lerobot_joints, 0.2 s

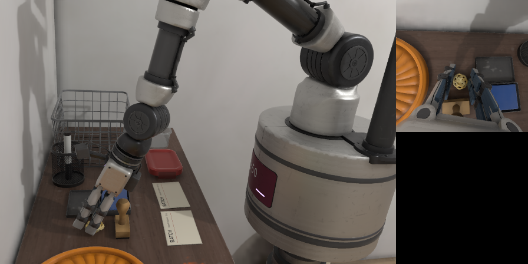R joints -7 54 113 39 -14 161, 550 26 32, 42 -10 -90, -24 -97 0, 39. Torso joints 114. Camera 525 728 509, -25 -90 -36, -97 23 10
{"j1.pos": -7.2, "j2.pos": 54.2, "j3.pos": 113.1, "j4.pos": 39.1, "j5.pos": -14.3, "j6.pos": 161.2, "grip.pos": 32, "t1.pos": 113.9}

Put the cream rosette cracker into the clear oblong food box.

{"j1.pos": -6.7, "j2.pos": 47.7, "j3.pos": 117.3, "j4.pos": 38.6, "j5.pos": -13.9, "j6.pos": 161.0, "grip.pos": 31, "t1.pos": 114.0}
